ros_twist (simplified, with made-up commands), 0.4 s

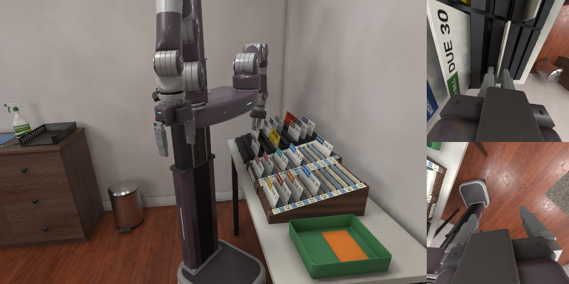R 213 -404 395, 0 0 -100, 0 -100 0, 94. L -104 543 114, -12 -12 -98, -71 -68 17, 20. Base. Camera 741 -854 671, -61 70 -37, 77 64 -5

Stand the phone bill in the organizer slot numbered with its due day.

right_twist: {linear: {x: 0.000, y: 0.000, z: 0.000}, angular: {x: 0.00, y: 0.00, z: 0.00}}
right_gripper: {position: 0.094}
left_twist: {linear: {x: 0.000, y: -0.001, z: 0.000}, angular: {x: 0.00, y: 0.00, z: 0.00}}
left_gripper: {position: 0.000}
cmd_vel: {linear: {x: 0.000, y: 0.000}, angular: {z: 0.000}}
